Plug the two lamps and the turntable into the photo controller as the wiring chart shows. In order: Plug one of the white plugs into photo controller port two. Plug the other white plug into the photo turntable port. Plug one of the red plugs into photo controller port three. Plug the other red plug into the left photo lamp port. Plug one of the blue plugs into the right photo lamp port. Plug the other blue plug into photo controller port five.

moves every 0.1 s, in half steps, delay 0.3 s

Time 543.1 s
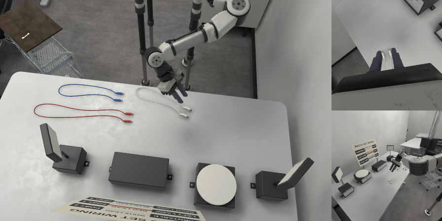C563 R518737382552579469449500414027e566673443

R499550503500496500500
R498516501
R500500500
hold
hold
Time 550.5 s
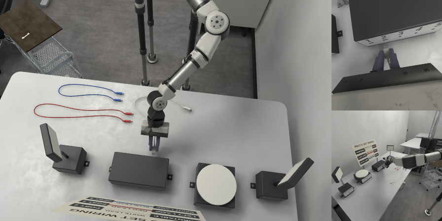C563 R486762334493581442401500512016e548678428

hold
R500500494
R499500490
R498500488
R496500489
R498500488
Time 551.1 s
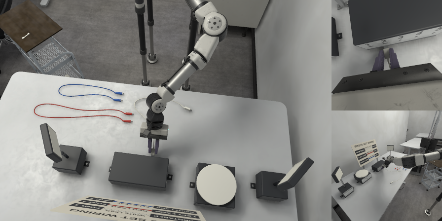C563 R486762332493581442401500513016e546678427

R498500486
R499500482
R498500480e487496491
hold
R499500490498500501500
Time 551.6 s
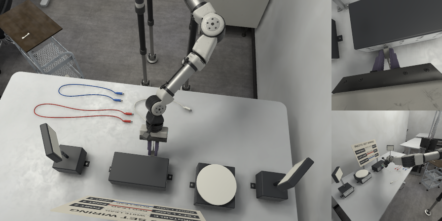C563 R485762330493581442401500512016e544678426

hold
hold
R499500496
R501500504
R499500504
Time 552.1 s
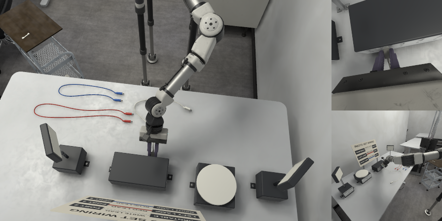C563 R485762328493582443401500513016e543677425

hold
hold
R500500500
R499500496500500500514
hold
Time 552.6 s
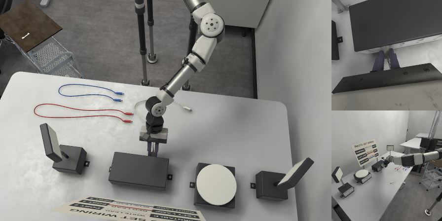C563 R485762329493581442401500512016e544678426

R499500496
hold
hold
hold
R501498502
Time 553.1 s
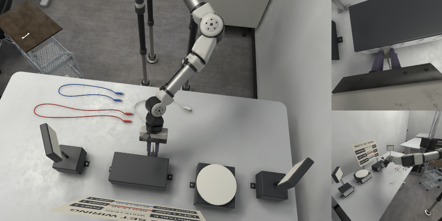C563 R485762328493581442401500512026e544678426

R501486510
R502474520
R504468526
R505470524e521472508
R502482514e512480505
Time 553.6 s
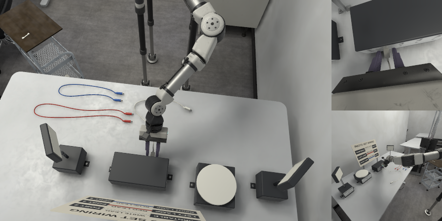C563 R485760329493581442401500512030e544677426

Re503496501
hold
hold
R523486535500484500497
R545476570500468500500
